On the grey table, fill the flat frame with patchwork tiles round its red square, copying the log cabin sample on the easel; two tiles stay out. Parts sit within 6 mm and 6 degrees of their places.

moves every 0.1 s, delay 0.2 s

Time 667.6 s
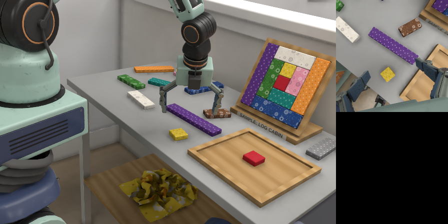C526 R527611483503595530600496503138e472473468

R494498494500482502500e504505502
R494499494500485502500e503504502
R495499495500488501500e503503502
R496499496500490501500e502503502
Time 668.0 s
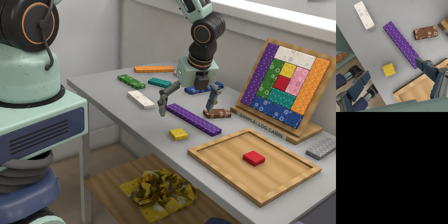C526 R524610481491595529594498533138e474476469

R497499497500493501500
R498499498500496501500
hold
hold
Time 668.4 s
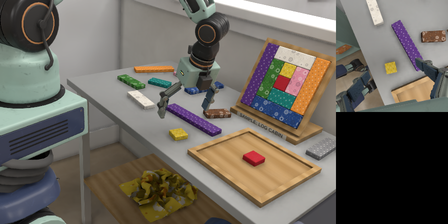C526 R523610479486595528589500546138e475477469

hold
R498504498500501500460
R497509495500502500460
R496515493500503500460
R496519493500503500460
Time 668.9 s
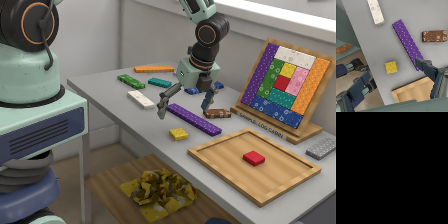C526 R522611478486595528589500546134e475477469

R498518496500501500460
R499513499500500500462
R500506500
R500502500
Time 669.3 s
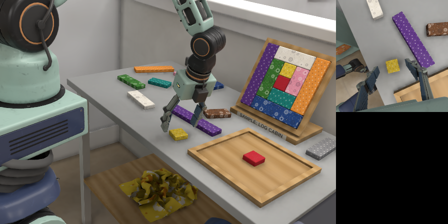C526 R521618476487595528590500543080e479480470

R500500500
hold
R500500500
R500502500
R500504500
R500505500
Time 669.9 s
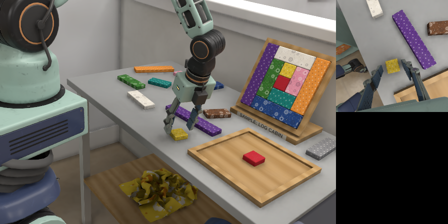C526 R521619476487595528590500543064e480482470

R500505500
R500505500
R500506500
R501505500
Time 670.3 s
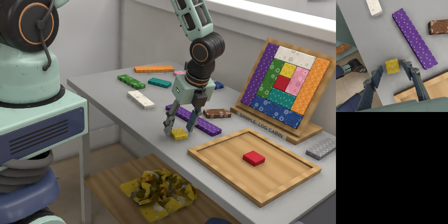C526 R521621476487595528590500543064e481483471

R501505500
R500505500
R499506500
R500505500
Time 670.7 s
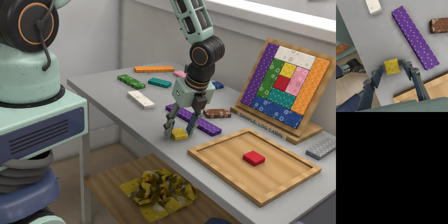C526 R521623476487595528590500543064e482485471

R500500500
hold
hold
hold
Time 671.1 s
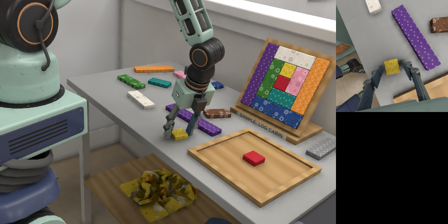C526 R521624476487595528590500543064e482485471

hold
hold
R499497500
R500495500500500500472
R500496500
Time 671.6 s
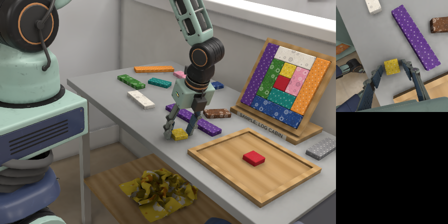C526 R521624476487595528590500543064e482485471

hold
hold
hold
hold
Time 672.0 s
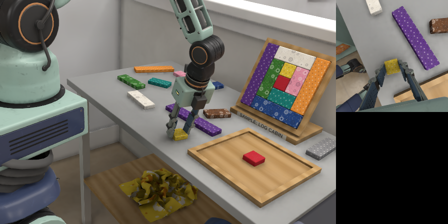C526 R521623476487595528590500543043e481484471

R500500500500500500492
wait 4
R500490500
R503478499500502500500
R513468494500509500500
R525466490500517500500
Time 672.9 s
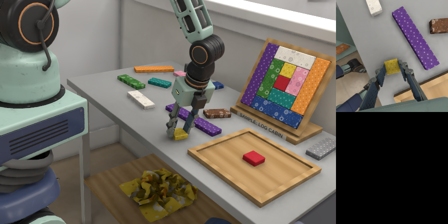C526 R521621476487595528590500543043e481483470

R536477485500524501500
R543491482500529500500e510506497
R547500481500531500500
R546501481500531499500
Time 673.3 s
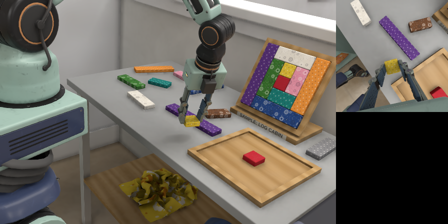C526 R530608472494595530598500521043e478476466

R547501480500532499500
R546501481500532499500
R546501482499532500500
R546502482499531500500
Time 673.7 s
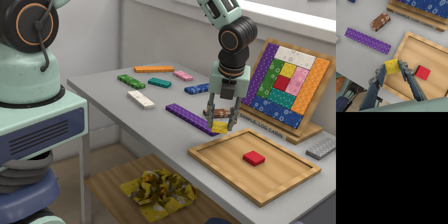C526 R551608464508595530597500475043e485482466

R546504482500531499500e513521506
R542506484500528498500e513523506
R528512489500520499500
R514516495500510499500
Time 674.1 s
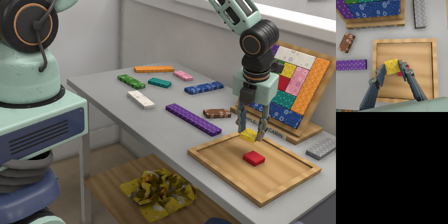C526 R571609457520595523575500433043e491490467

R505512498500504499500
hold
hold
hold
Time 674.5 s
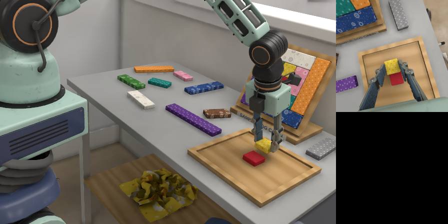C526 R579614454525595518560500420043e495497468

hold
R500502500
R501505499
R501506499499500500500
